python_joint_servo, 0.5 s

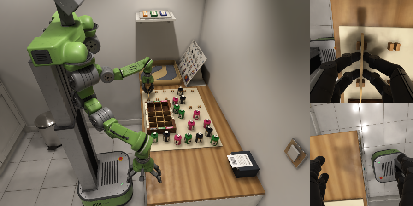R joints 55 -22 83 50 123 144 -102, 311 -525 133, 0 0 -100, -98 17 0, 126, tips 18 -74 147, 18 74 147, -18 74 147, -18 -74 147. L joints 12 -29 74 56 134 128 -62, 443 273 53, 0 0 -100, 100 -7 0, 0, tips 18 8 147, 18 -7 147, -18 -7 147, -18 8 147. Torso joints 789. Base. Camera 277 -1020 992, 13 76 -63, 99 -17 0
right.servo_j([0.959, -0.385, 1.452, 0.870, 2.148, 2.516, -1.781])
right.gripper.move(0.126)
right.move_thumb(0.018, -0.074, 0.147)
right.move_index(0.018, 0.074, 0.147)
right.move_middle(-0.018, 0.074, 0.147)
right.move_ring(-0.018, -0.074, 0.147)
left.servo_j([0.208, -0.504, 1.299, 0.986, 2.346, 2.230, -1.075])
left.gripper.move(0.000)
left.move_thumb(0.018, 0.008, 0.147)
left.move_index(0.018, -0.007, 0.147)
left.move_middle(-0.018, -0.007, 0.147)
left.move_ring(-0.018, 0.008, 0.147)
torso.move(0.789)
base.move(0.000, 0.000, 0.000)

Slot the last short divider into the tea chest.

right.servo_j([0.959, -0.384, 1.441, 0.876, 2.155, 2.507, -1.774])
left.servo_j([0.117, -0.532, 1.403, 1.010, 2.231, 2.408, -0.841])
left.move_thumb(0.018, -0.014, 0.133)
left.move_index(0.018, 0.023, 0.128)
left.move_middle(-0.018, 0.024, 0.127)
left.move_ring(-0.018, -0.023, 0.127)
torso.move(0.792)
